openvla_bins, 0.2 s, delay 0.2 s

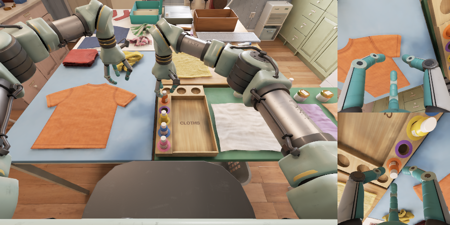R -18 -99 644, 0 60 80, -100 0 0, 44, tips 0 -30 147, 26 15 147, -26 15 146. L -219 -156 647, 0 61 79, 100 1 -1, 44, tips 0 30 147, 26 -15 147, -26 -15 147. Base. Head 0 52. Camera 553, 0 -62 -79

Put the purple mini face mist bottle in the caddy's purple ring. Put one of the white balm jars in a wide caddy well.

143 122 130 126 129 129 80 128 128 128 128 128 128 128 128 128 128 128 128 128 128 128 80 128 128 128 128 128 128 128 128 128 128 128 128 128 128
